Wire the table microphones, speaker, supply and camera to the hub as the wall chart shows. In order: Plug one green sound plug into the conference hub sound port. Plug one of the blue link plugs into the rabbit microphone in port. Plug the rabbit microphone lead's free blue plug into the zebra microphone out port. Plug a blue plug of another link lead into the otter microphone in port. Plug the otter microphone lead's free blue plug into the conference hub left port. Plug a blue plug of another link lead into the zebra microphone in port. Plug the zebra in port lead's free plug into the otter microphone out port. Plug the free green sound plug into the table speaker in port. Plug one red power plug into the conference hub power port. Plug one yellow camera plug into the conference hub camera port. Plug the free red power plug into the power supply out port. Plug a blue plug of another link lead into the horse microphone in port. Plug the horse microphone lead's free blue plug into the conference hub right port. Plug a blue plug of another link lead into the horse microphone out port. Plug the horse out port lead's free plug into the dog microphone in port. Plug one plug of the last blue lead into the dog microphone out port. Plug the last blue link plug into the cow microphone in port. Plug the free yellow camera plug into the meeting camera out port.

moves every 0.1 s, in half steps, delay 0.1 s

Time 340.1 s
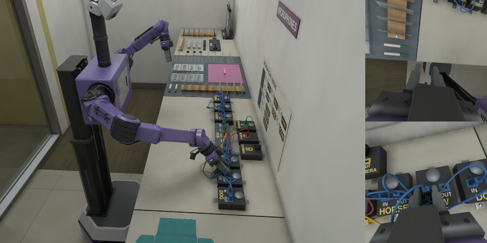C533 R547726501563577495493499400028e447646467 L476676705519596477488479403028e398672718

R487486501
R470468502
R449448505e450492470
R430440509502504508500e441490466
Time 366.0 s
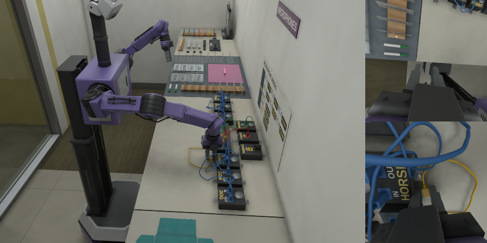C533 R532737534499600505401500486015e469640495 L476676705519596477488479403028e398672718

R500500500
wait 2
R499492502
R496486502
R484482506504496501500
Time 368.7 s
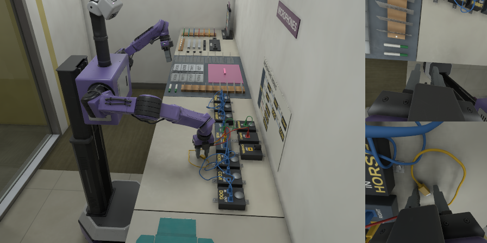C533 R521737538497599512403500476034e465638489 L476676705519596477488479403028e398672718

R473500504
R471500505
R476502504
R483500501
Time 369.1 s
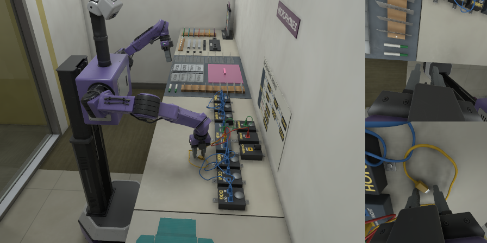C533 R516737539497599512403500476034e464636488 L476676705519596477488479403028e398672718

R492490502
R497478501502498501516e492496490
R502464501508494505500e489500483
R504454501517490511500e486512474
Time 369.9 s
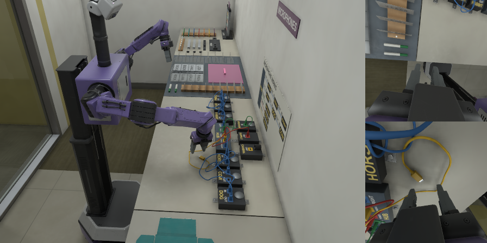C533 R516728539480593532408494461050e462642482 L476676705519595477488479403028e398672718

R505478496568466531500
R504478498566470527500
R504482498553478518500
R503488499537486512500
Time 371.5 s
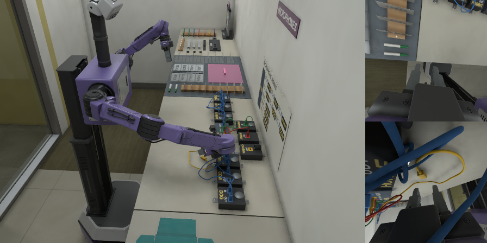C533 R523728535463568563414500449031e466660488 L476676705519596477488479403028e398672718

R508546496
R503548499
R502536501
R500520500
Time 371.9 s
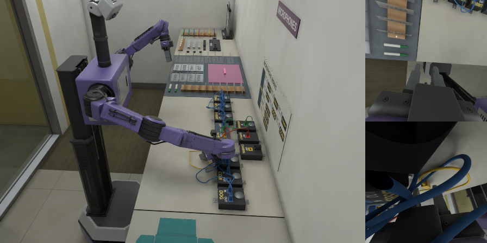C533 R524735535464569563413500450031e468663490 L476676705519596477488479403028e398672718

hold
hold
hold
R500502500500500500469
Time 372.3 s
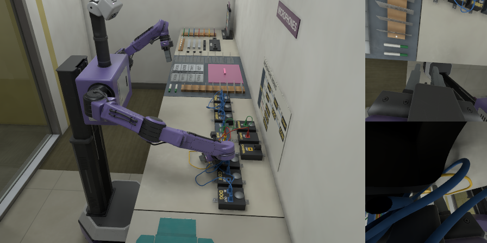C533 R524736535464569563413500450031e468664491 L476676705519596477488479403028e398672718

hold
R500500500
hold
hold
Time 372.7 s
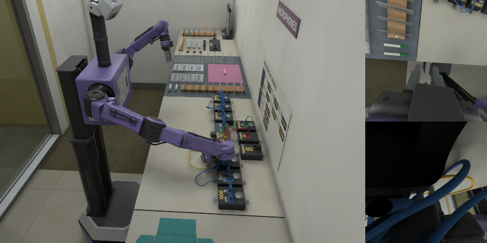C533 R524736535464569563413500450015e468664491 L476676705519596477488479403028e398672718

hold
R500488500
R500470500
R500440500
R500412500
R503388499499498494500
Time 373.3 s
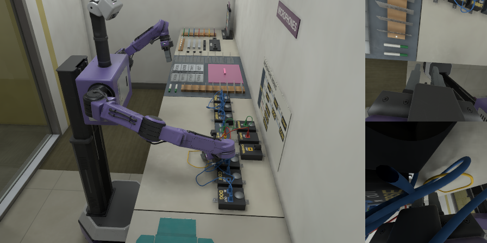C533 R524731535464569563413500450015e467659488 L476676705519596477488479403028e398672718

R508380503498496489500e481436471
R523392505491492473500e482436476
R538416511487486458500e484446485
R555446515480480439500
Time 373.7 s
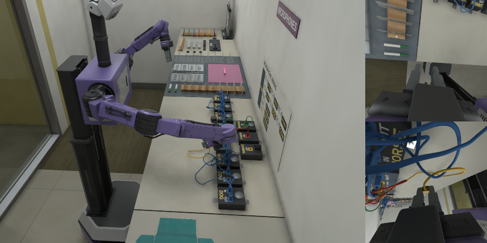C533 R526712535469574560415507448015e464648484 L476676705519596477488479403028e398672718

R567470515475476429500
R574484515469472423500
R577488514465470422500
R578488515462468423500e498470506
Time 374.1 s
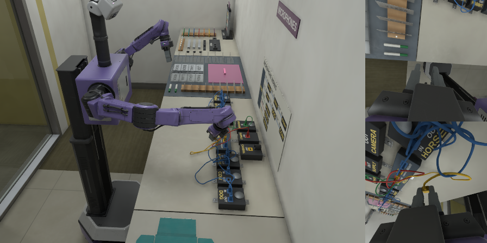C533 R537707538494589545430529434015e463641484 L476676705519596477488479403028e398672718

R578486515458468425500e501474510
R577486517454466427500
R577484517451466429500
R577482517447468432500
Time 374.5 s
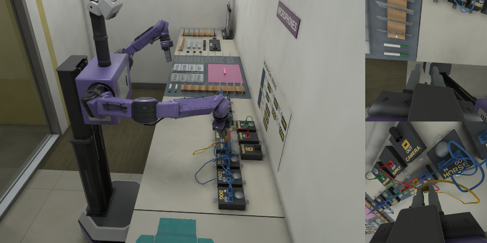C533 R550705540527593525459534416015e463637487 L476676705519596477488479403028e398672718

R576480516443468434500e516470541
R571480516444472439500
R565480514447476446500
R550486511458482458500
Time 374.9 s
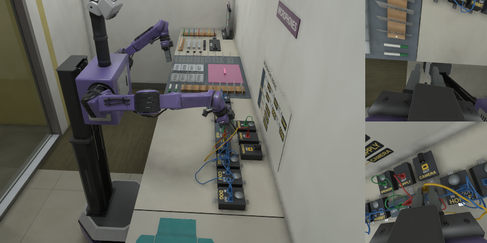C533 R562702543557582504485516402015e466632494 L476676705519596477488479403028e398672718

R533490508469488470500
R519494503482494483500
hold
hold
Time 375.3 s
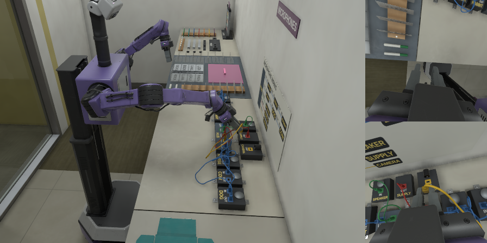C533 R568700544569572495493501400015e468630498 L476676705519596477488479403028e398672718

hold
hold
R506512499
R513524499
R531550496499500502500
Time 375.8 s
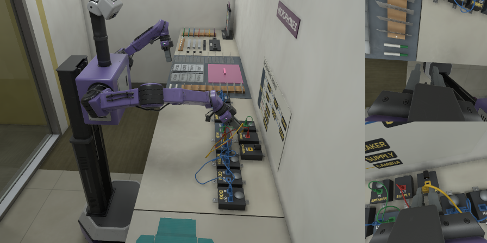C533 R568701544570572495493500400015e468631499 L476676705519596477488479403028e398672718

R545570496
R555586496498500503500e534574544
R558588495
R548574496
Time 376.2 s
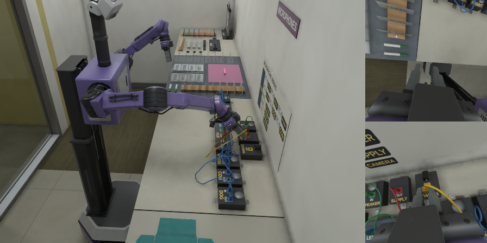C533 R576712544568573494493499400015e473642506 L476676705519596477488479403028e398672718

R534552496
R517528499500498500500
hold
hold
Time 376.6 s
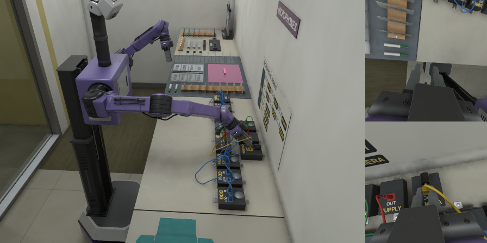C533 R581721543568573494493499400015e475648510 L476676705519596477488479403028e398672718

hold
R501500498
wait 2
R501504498
R503508499499502502500
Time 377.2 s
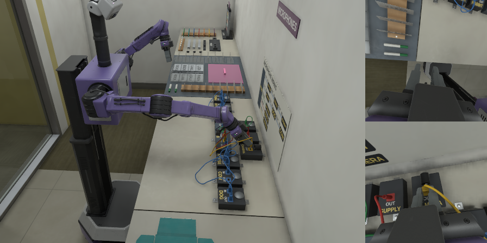C533 R581721543568573495493499400015e475648510 L476676705519596477488479403028e398672718

R503514499
R502516501
R500518500
R500516500
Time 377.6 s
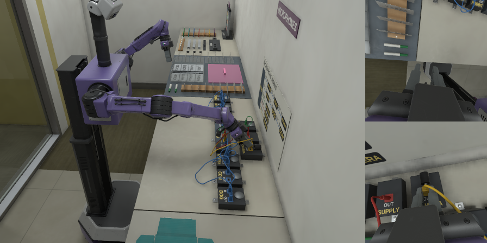C533 R582723543567574494493498400015e476650511 L476676705519596477488479403028e398672718

R500512500
hold
R500508500500500500500
hold
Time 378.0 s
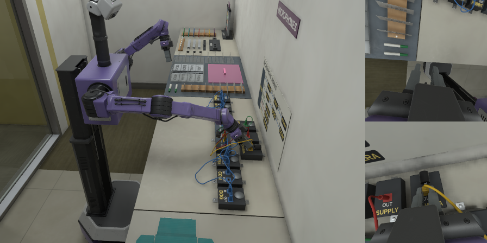C533 R582724543568573494493498400015e476650512 L476676705519595477488479403028e398672718

hold
hold
R500514500
R498522499
R498530499
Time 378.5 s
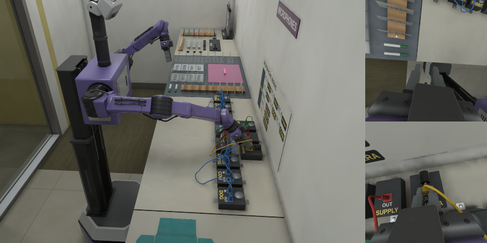C533 R582724543568573494493498400015e476650512 L476676705519595477488479403028e398672718

R497536498
R497538498
R497540498
hold
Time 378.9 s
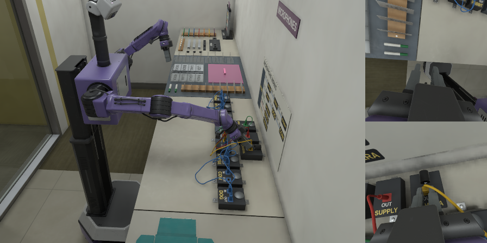C533 R581726543570571494493498400015e476651512 L475676705519595477488479403028e398672718

R497530498
R498520499
R499512497
R501502498
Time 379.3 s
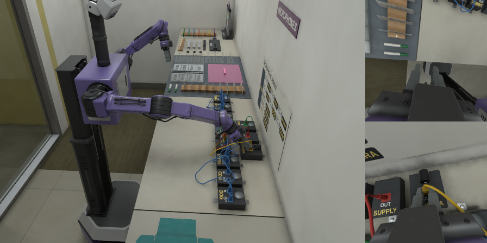C533 R581726543570572494493499400015e476651512 L476676705519595477488479403028e398672718

R501496498
hold
hold
hold
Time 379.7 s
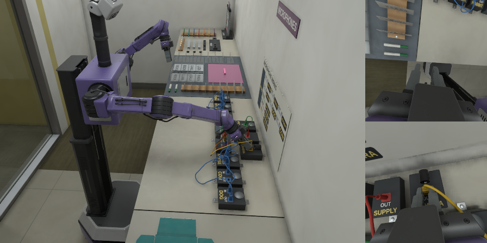C533 R582726543568573494493499400015e476651512 L477676705518596477488479403028e398672718

R501496498500500500513
hold
hold
hold
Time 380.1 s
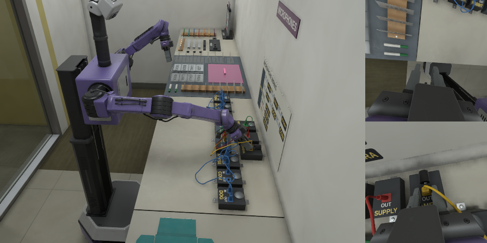C533 R582725543568573494493499400028e476651512 L476676705519596477488479403028e398672718

R497498501
R490488501e495490485
R476472501
R455444504
R432418508501500503500
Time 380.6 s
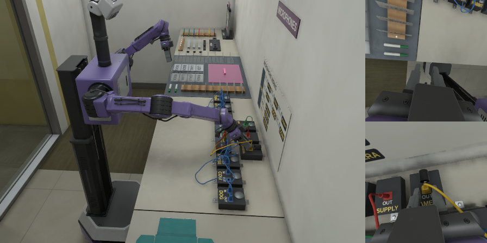C533 R579722543568573494493499400028e475646508 L476676705518596477488479403028e398672718

R405396510501500506500e460402433
R382390511501500513500e448400430
R362400510504500519500e439408429
R356420508502500525500e438420438
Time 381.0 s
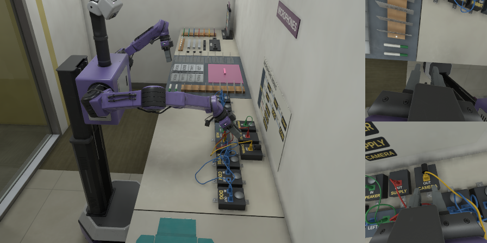C533 R561705545564577495493499400028e467630497 L476676705519595477488479403028e398672718

R377448505502500523500e450444453
R411474504501500520500
R450492503
hold
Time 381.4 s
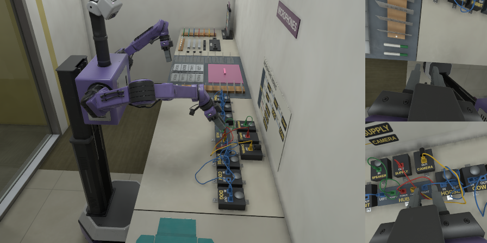C533 R544698546556583496493500400028e460623491 L476676705519596477488479403028e398672718

R493500500
hold
R498500499
hold
R496500495
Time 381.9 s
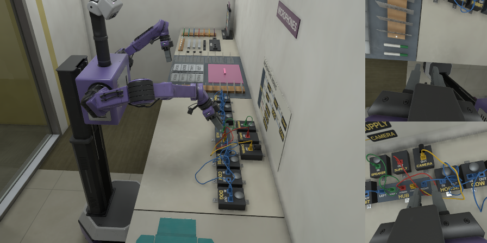C533 R544698546554584496493500400028e460622490 L476676705519596477488479403028e398672718

R487498487502500501500
R469494470505500503500
R446490450507498507500
R425486429510498511500e428508412
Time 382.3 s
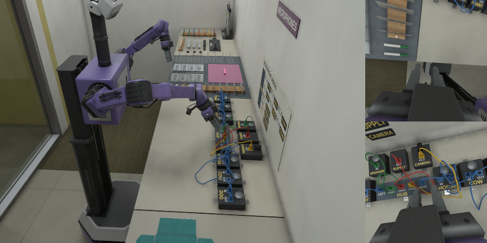C533 R540697542553585498493501400028e456622485 L476676705518596477488479403028e398672718

R407484413511496512500
R396484403515496514540
R391484400515496514540
R388482400515496517540 L500500500500500500540
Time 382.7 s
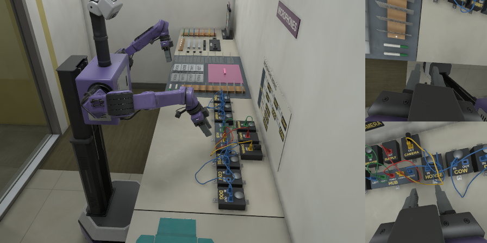C533 R524694527547588505495508400068e438626468 L476676705519596477488479403028e398672718

R388482400513496516526 L500500500500500500540
R392484405513496516500 L500500500500500500540
R401486414512496515500 L500500500500500500526
R417488429510496514500
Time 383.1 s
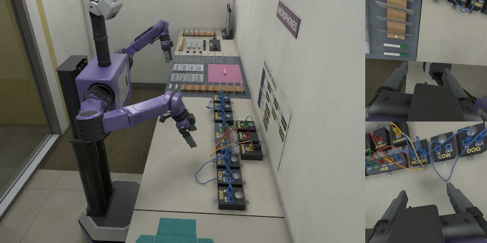C533 R506691511540591513496516401094e415642455 L476676705518595477488479403094e398672718

R440492449508498510500 L500500500
R463496469504498508500
R482498483
hold
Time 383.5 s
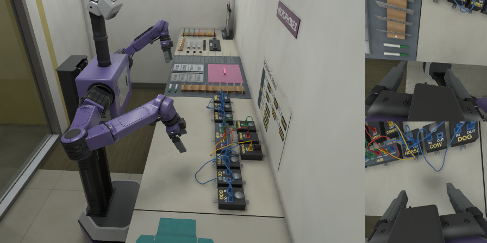C533 R498690504536592517497520402094e407654453 L476676705518595477488479403094e398672718

hold
hold
hold
hold
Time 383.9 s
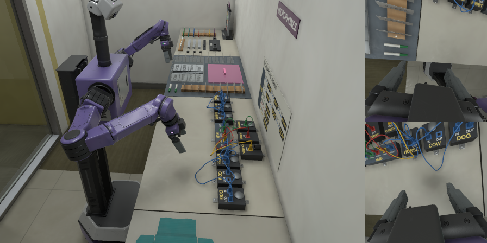C533 R498690503535592517497519402094e407654453 L476676705518595477488479403094e398672718

hold
hold
hold
hold
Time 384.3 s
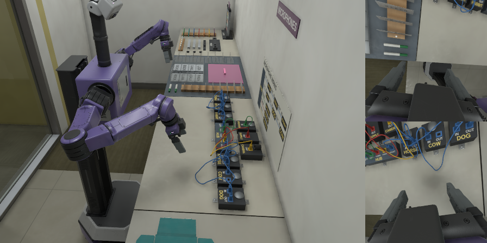C533 R498690503535592517497519402094e407654453 L476676705518595477488479403094e398672718

done
